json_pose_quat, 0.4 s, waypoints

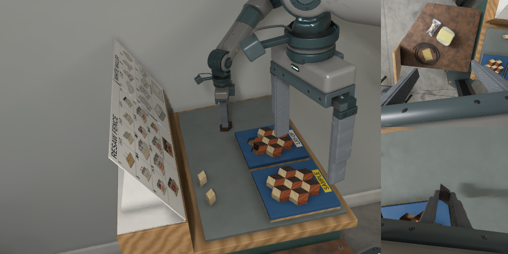R 440 -568 96, 1 0 -100, -51 -86 0, 26. L 646 197 550, 0 0 -100, 0 -100 0, 128. Base. Camera 965 610 955, -26 -79 -56, -91 39 -13
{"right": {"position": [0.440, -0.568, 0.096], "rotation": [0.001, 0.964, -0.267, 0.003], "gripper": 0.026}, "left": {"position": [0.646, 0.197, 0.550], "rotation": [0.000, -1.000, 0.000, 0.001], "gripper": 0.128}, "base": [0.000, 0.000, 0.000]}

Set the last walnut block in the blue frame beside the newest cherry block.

{"right": {"position": [0.392, -0.518, 0.101], "rotation": [0.001, 0.882, -0.472, 0.000], "gripper": 0.014}, "left": {"position": [0.646, 0.197, 0.549]}}
